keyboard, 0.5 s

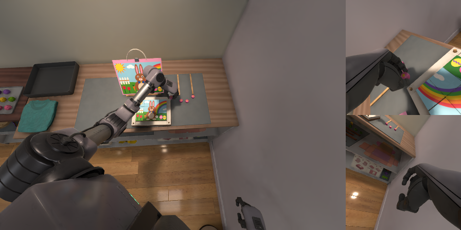R 313 733 -199, 0 100 1, 17 -1 99, 13, tips 16 27 109, 23 66 109, 5 44 74, -11 40 66, -27 38 59. L -12 739 418, 0 100 0, -99 0 14, 15, tips 15 -32 124, 22 -63 125, 5 -61 125, -12 -42 56, -28 -40 51. Base. Head 41 69. Camera 828, 0 93 36, 100 0 0

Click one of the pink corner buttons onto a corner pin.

L> a13 f8 w23 e5 x15
